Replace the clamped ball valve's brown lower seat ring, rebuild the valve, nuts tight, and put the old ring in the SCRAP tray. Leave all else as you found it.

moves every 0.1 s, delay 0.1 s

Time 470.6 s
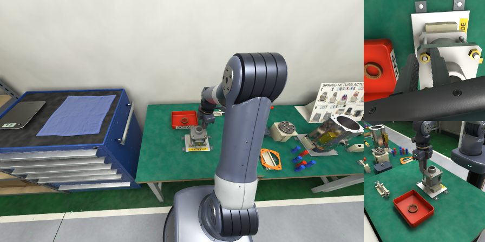C550 R533656371499600500539500408019e537538310 E497550

R500500499500444499500
R501500500500445499500
R501499500500444500500
R501499499500444500500
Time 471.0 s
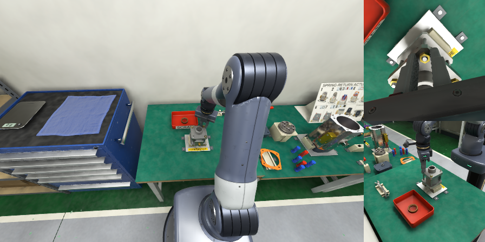C550 R533656371500600500595500467019e537538310 E497550

R500499499500445500500
R500499499500445500500
R500500500500445500500
R501500499500445500500
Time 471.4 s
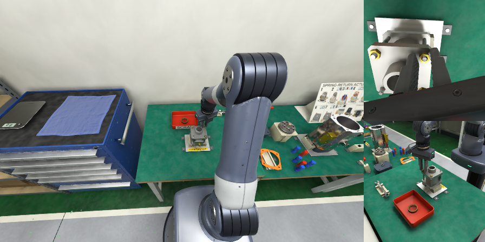C550 R533656371499600500588500548019e537538310 E497550

R501500499500444500500
R501499499500445500500
R500499500500444499500
R500499500501444499500
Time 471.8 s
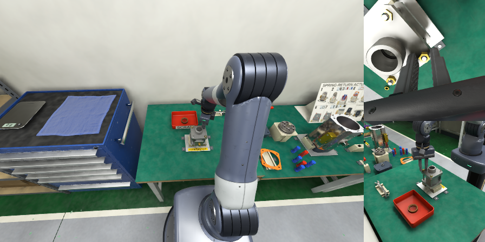C550 R533656371499600499524501597019e537538310 E497550

R500500499500444500500
R501500499500445500500
R501500500500451500500
R500499499500461500500
